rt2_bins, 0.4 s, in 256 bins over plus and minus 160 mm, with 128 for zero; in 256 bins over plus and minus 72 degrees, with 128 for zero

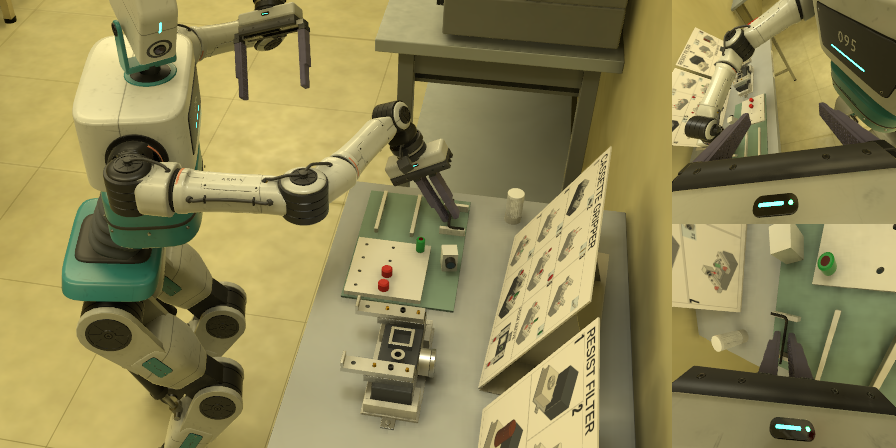R 659 -81 24, 48 -13 -87, -84 23 -50, 14. L 303 60 261, 1 -78 -63, -92 25 -32, 128. Base. Camera 368 -1552 1269, 3 76 -65, 100 -5 -2

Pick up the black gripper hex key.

0 128 128 127 128 128 128 255 128 128 128 128 128 128 0 128 128 128
